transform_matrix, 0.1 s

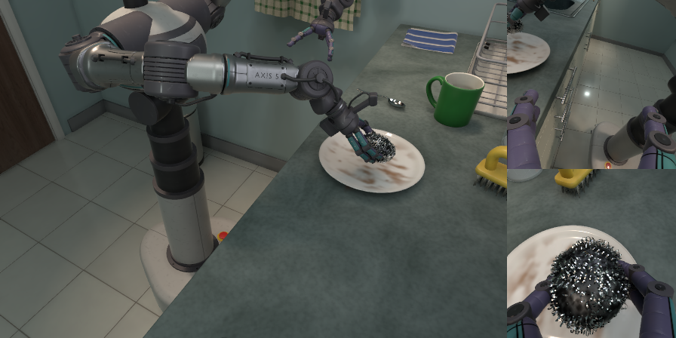R 547 -38 940, 70 20 -69, 28 -96 1, 45, tips 0 -32 96, 8 24 97, -8 24 97. L 316 189 993, 2 -91 -41, -99 -8 13, 83, tips 0 50 96, 8 -49 97, -8 -49 97. Camera 652 -615 1360, -41 65 -65, 86 51 -3
right matrix: 0.660 0.278 0.698 0.547 0.197 -0.960 0.196 -0.038 0.725 0.008 -0.689 0.940; gripper: 0.045; thumb: 0.000 -0.032 0.096; index: 0.008 0.024 0.097; middle: -0.008 0.024 0.097
left matrix: 0.156 -0.988 0.022 0.316 -0.403 -0.084 -0.912 0.189 0.902 0.133 -0.411 0.993; gripper: 0.083; thumb: 0.000 0.050 0.096; index: 0.008 -0.049 0.097; middle: -0.008 -0.049 0.097

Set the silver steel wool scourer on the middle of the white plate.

right matrix: 0.666 0.328 0.669 0.536 0.235 -0.945 0.230 -0.010 0.708 0.004 -0.707 0.915; gripper: 0.029; thumb: 0.000 -0.028 0.096; index: 0.008 0.022 0.097; middle: -0.008 0.020 0.097
left matrix: 0.156 -0.988 0.022 0.316 -0.402 -0.084 -0.912 0.189 0.902 0.133 -0.410 0.992
